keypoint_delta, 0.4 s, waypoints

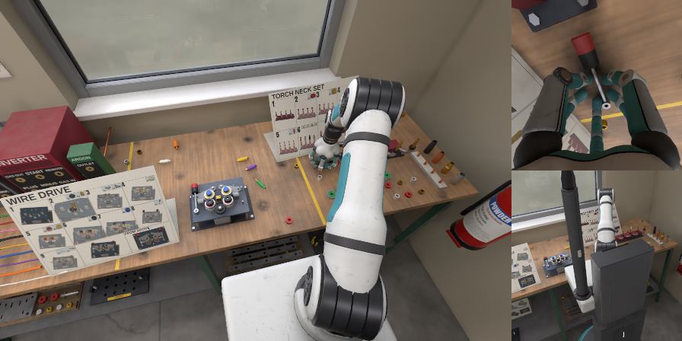R 293 834 674, 0 100 0, -85 0 -53, 34, tips 0 -25 146, 23 -7 147, 15 20 147, -14 20 147, -23 -7 147. Base. Camera 1703, 0 80 60, 100 0 0

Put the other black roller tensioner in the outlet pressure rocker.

R500500500486500491514500509t500510501i495501500m495493500r504494500l506502500 B500500500
